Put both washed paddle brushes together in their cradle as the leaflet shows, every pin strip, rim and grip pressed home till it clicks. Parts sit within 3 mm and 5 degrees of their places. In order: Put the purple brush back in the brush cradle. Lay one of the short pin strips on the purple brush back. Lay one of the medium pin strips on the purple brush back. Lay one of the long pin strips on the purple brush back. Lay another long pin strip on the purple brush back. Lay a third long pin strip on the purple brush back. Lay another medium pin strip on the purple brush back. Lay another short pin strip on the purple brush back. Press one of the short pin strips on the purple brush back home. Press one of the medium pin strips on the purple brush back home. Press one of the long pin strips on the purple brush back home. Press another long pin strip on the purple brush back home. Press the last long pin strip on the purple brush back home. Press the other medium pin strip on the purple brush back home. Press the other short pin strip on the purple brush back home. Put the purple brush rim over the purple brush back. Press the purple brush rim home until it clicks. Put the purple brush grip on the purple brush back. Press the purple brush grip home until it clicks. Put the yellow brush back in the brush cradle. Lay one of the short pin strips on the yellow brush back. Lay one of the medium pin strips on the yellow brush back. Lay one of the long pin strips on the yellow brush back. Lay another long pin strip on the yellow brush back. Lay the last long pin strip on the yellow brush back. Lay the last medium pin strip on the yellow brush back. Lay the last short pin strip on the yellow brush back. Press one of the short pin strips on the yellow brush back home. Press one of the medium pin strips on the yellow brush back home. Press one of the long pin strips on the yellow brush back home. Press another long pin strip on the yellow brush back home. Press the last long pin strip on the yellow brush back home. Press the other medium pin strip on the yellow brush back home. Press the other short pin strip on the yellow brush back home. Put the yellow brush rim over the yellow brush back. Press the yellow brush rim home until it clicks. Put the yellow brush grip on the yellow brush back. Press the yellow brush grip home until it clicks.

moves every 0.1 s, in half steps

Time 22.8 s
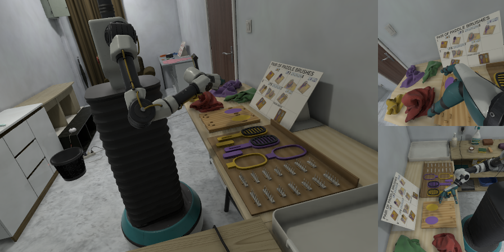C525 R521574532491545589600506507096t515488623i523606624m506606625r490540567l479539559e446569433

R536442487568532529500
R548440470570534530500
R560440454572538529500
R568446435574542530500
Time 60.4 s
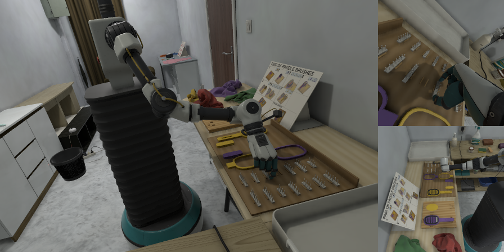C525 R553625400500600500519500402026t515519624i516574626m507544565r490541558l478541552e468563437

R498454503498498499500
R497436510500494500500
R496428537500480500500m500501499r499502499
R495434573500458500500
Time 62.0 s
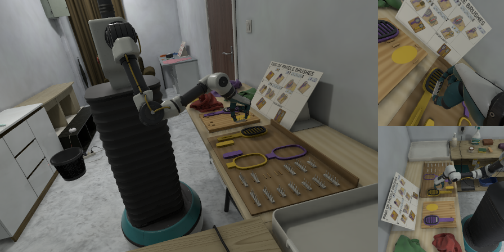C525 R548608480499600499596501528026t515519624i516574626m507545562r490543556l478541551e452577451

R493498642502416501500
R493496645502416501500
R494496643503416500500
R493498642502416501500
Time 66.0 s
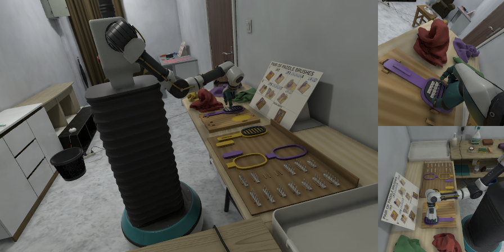C525 R545616551501600500481500598036t515512624i515582625m507544572r490541562l479539556e476567505

R493450444500532500500t500495500i500505500r500500502l500500502
R489466409500552500500r500500502
R485482379499570502500t500496500r500500502l501500502
R485492365499580502500r500500502
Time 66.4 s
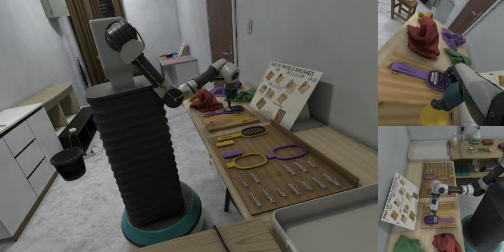C525 R543608533501600500516500599042t515508624i515586625m507544574r490540565l479539559e467576491

R485496362500582500500
R485498362500582500500
R484498359500582500500
R486498360500582500500
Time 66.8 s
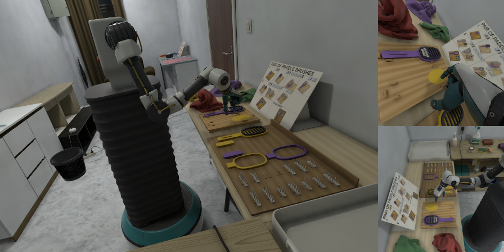C525 R541608508500600500562500578043t515507624i515586625m507544574r490541566l479539560e453581464

R487498363500582500500
R488498361500584500500
R488498361500584500500
R488498361500582500500
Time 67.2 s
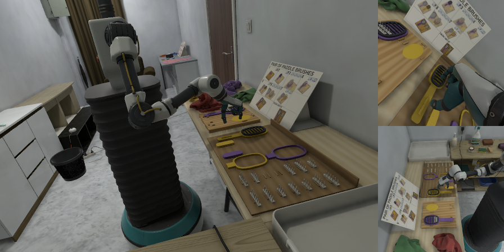C525 R538608475500600501597500523043t515507624i515586625m507544574r490541566l479539560e443573437

R486500360499584502500
R487500359497584500500
R487500359497584500500
R489498360497584500500
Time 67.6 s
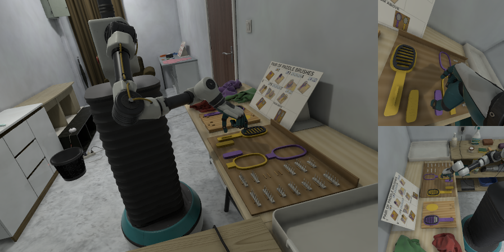C525 R536608447500600501594500466043t515507624i515586625m507544574r490541566l479539560e441554415

R489498363499582502500
R491496374500576500500
R491498378497572500500
R489504377497572500500
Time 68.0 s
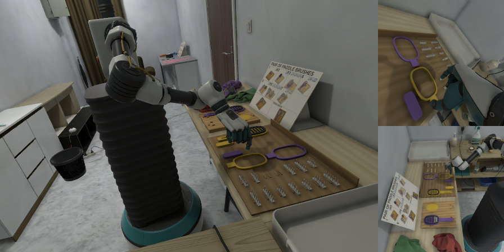C525 R534608420500600501563500422043t515507624i515586625m507544574r490541566l479539560e451529403

R489510377497572500500
R490522393498564499500
R490536424500546500500
R492544460499526502500
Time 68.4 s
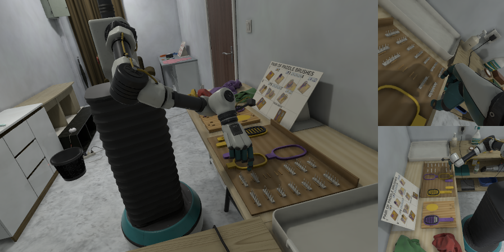C525 R533613398501600500524500403043t515507624i515586625m507544574r490541566l479539560e451536406

R495542487499512502500
R497532500
R499518504
hold
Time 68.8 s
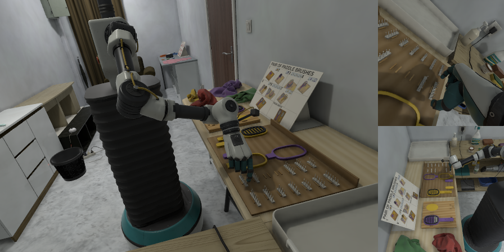C525 R532620396500600500519500402043t515507624i515586625m507544574r490541566l479539560e449548413

R499500502500500500500
R499498502
hold
hold
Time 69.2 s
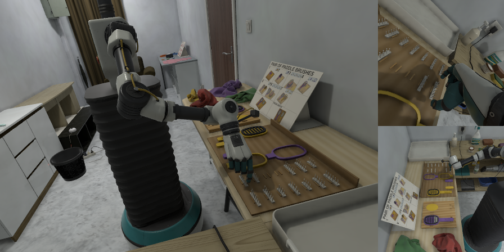C525 R532621396500600500519500402043t515507624i515586625m507544574r490541566l479539560e449549413

hold
hold
R502496501
hold
R500496503
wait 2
R499498502
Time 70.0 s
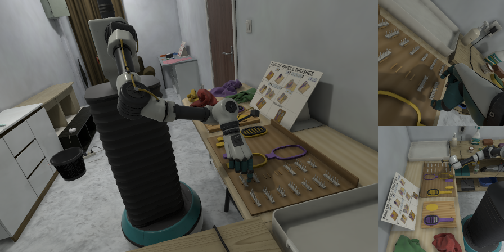C525 R532621396500600500519500402043t515507624i515586625m507544574r490541566l479539560e449549413

R499506502
R497514500
R498520503
R499518502
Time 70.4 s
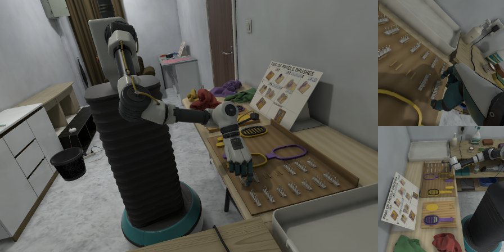C525 R532624396500600500519500402043t515507624i515586625m507544574r490541566l479539560e449552415

R499512502
R499502502
hold
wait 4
Rt500505500i500495500
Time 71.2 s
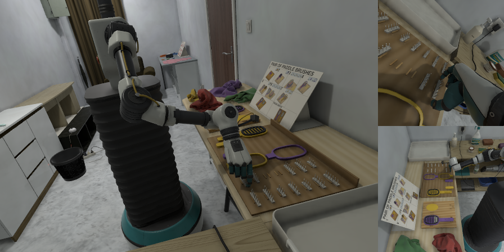C525 R532625396500600500519500402043t515507624i515586625m507544574r490541566l479539560e448554417

hold
Rt500505500i500495500
Rt500504500i500495500
Ri500495500
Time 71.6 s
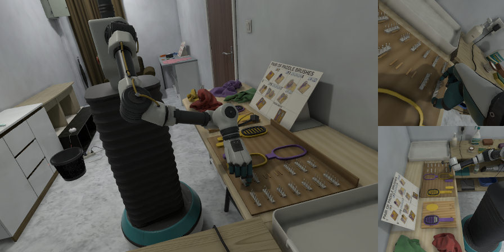C525 R532625396500600500519500402034t515513624i515580625m507544574r490541566l479539560e448554417

Rt500503500i500495500
Ri500497500
Rt501509499i501492499m500500498r500500498l500500498
Rt501514498i501487498m500500497r500500497l500500497
Rt501514498i501486498m500500497l501500497
Rt500515498i501485498m500500497r500500497l501501497
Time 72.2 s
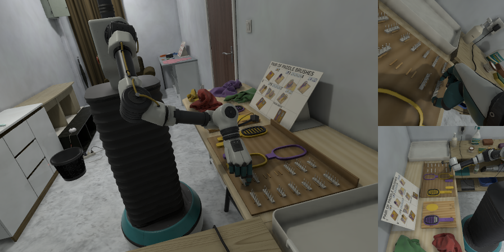C525 R532625396500600500519500402032t515514624i515578625m507544571r490540563l479539557e448554417

Rm500500497r500500497
Rm500500497l500500498
Rt501515498m500500497r500500497l500500498
hold
Rm500500497r500501497l500501498
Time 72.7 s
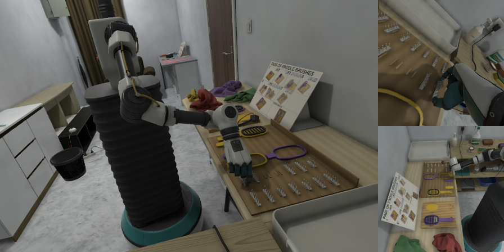C525 R532625396500600500519500402032t515514624i515578625m507544567r490540559l479540554e448554417

R500482503
R500464503m500500497l500501498
R500442507500496500500m500501498r500501498
R500430517500490500500
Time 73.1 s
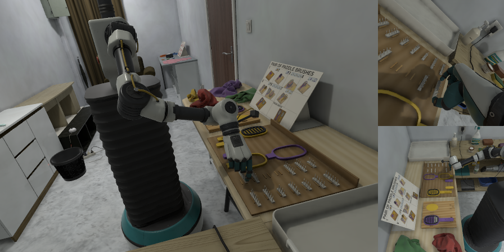C525 R532621396500600500519500402032t515514624i515578625m507544564r490541557l478541552e449547412

R504436542500476500500
R507452563500464500500
R508464579500456500500
R512476601500444503500
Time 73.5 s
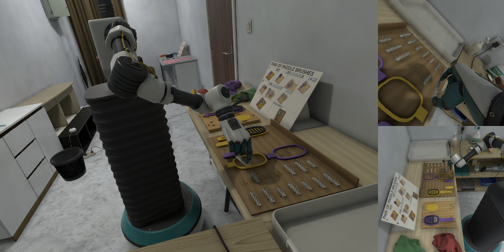C525 R533609407501600499541499409032t515514624i515578625m507545563r490542556l478541551e453526403

R513486627500428503500
R514494642502420501500
R514496642501418498500
R516498644501418498500
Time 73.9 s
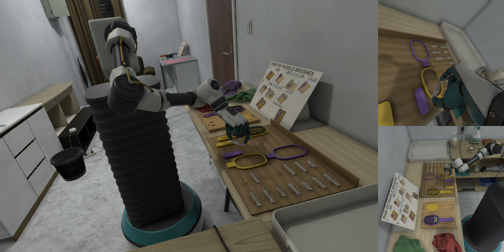C525 R536608434500600500582500443032t515514624i515578625m507545563r490542556l478541551e445546410

R518498645501416498500
R519500643500416500500
R519500646500416500500
R518498645501418498500
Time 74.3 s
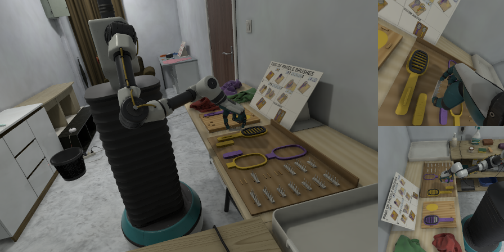C525 R539608463500600499600500498032t515514624i515578625m507545563r490542556l478541551e442567429

R516498646501418498500
R515498645500416500500
R516500644502416501500
R516498644502416501500
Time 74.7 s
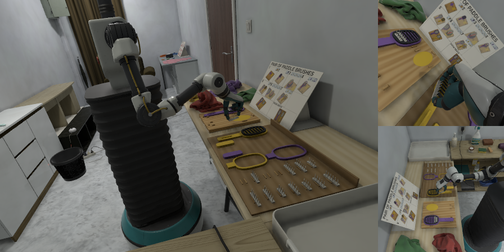C525 R542608493500600499584500554032t515514624i515578625m507545563r490542556l478541551e449579455

R516498644502416501500
R516498644500418500500
R514498642500418500500
R512498639500420500500
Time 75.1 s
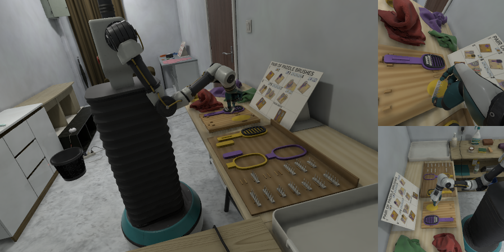C525 R545608522500600499540501592032t515514624i515578625m507545563r490542556l478541551e464579482

R513498634502422501500
R511506613501432498500
R507512593501444498500
R504520564501462498500
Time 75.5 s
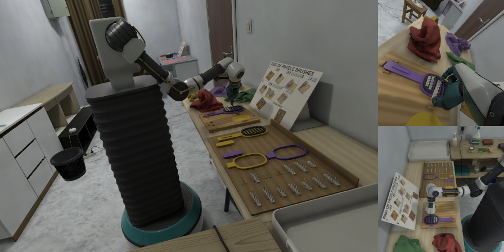C525 R548609544500600500496500600032t515514624i515578625m507545563r490542556l478541551e477568502

R502524538501478498500
R498524516500490500500
R498516506
R497506500
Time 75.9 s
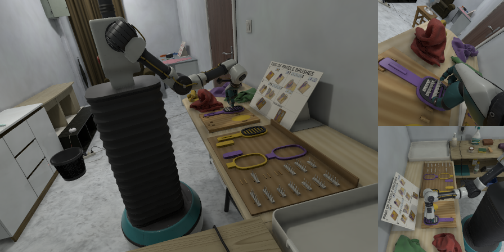C525 R548615551500600500481500598032t515514624i515578625m507545563r490542556l478541551e481564506

R497500500
hold
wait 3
R496498499
hold
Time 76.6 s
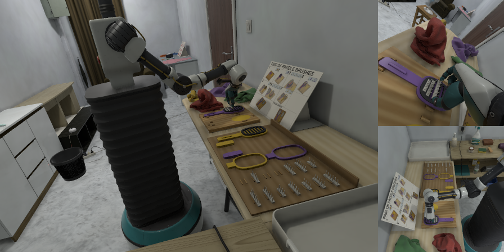C525 R548615551500600500481500598032t515514624i515578625m507545563r490542556l478541551e481564506

hold
hold
R497500500
R497504500500502500500
R497506500
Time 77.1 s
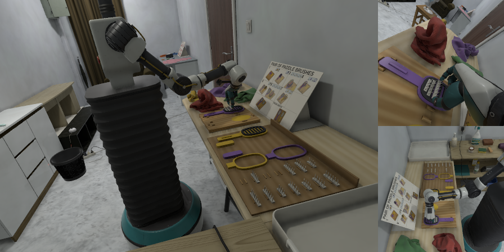C525 R548616551500600500482500598032t515514624i515578625m507545563r490542556l478541551e480564506

R497504500
R497504500
R497504500
R497506500
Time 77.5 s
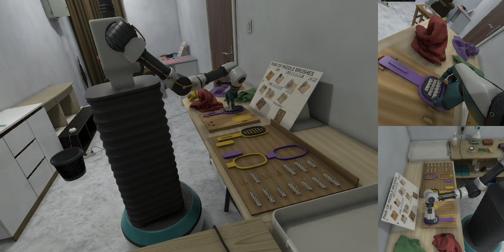C525 R548618551500600500482500598032t515514624i515578625m507545563r490542556l478541551e480564506

R499506502
hold
hold
hold
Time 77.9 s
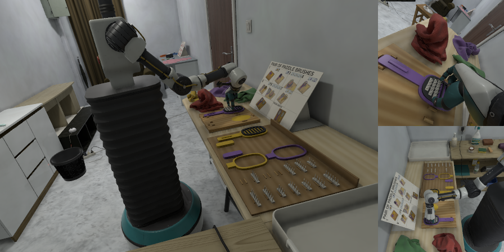C525 R548619551500600500482500598032t515514624i515578625m507545563r490542556l478541551e480564506

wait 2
R497498500t501508499i501492499
R497500500t499500500i500499500
Rt500498500i500502500
Rt500496500i500504500
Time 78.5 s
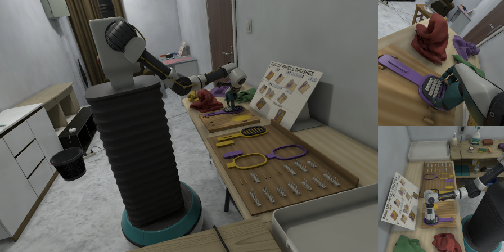C525 R548619551500600500482500598034t515513624i515579625m507545563r490542556l478541551e480564506

Rt500494500i500506500m500499503r500499502l500499502
Rm500499506r500499506l501498503
Rt500498500m500500506r500499505l500499505
R497488500m500500506
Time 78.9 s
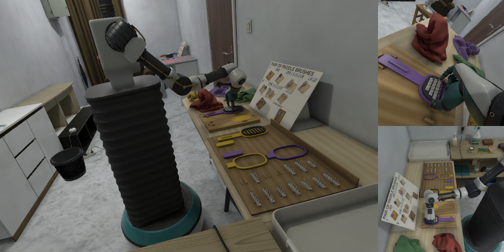C525 R548619551500600500482500598042t515508624i515585625m507544569r490541561l479539555e480564506

R497472500m500500505r500500502l500500502
R497458490500504500500m500499504r500500502l500500502
R496446475500514500500
R497450442500530500500t500499500i500501500r500500502l500500502
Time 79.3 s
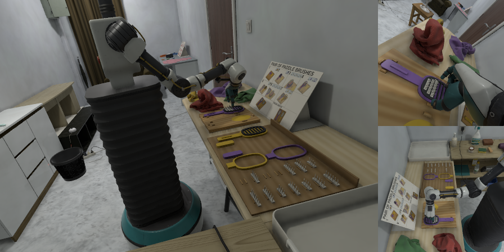C525 R548612549500600500486500599041t515508624i515585625m507543574r490541563l478539557e479566504

R497464404500550500500r500500502
R496484374500564500500l501500502
R496494360500572500500r500500502
R496496357502574501500
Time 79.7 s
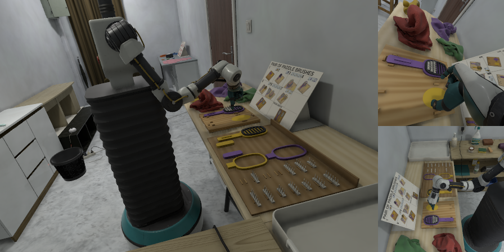C525 R548608521500600500534500594042t515507624i515586625m507543574r490541566l479539560e469576484

R496498357500574500500
R496498357500574500500
R497498356500576500500
R497498356500576500500
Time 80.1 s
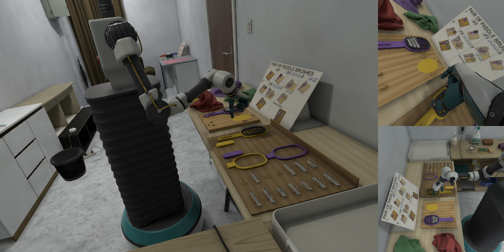C525 R547608495500600501572499569042t515507624i515586625m507543574r490541566l479539560e457577455

R496498357500576500500
R497498358500574500500
R497496358498574499500
R497498358497576500500
